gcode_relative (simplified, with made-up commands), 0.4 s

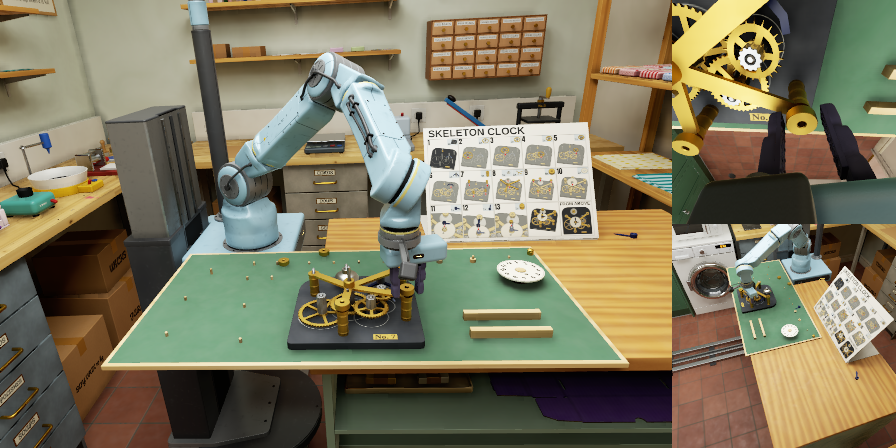R 426 -463 89, 0 1 -100, 96 27 0, 32. Base. Camera 364 -1122 482, -6 92 -38, 100 4 -5

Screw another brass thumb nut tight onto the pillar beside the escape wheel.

G91 G1 X5.1 Y-10.0 Z0.0 A-0.2 B-0.1 C43.3 S31.6
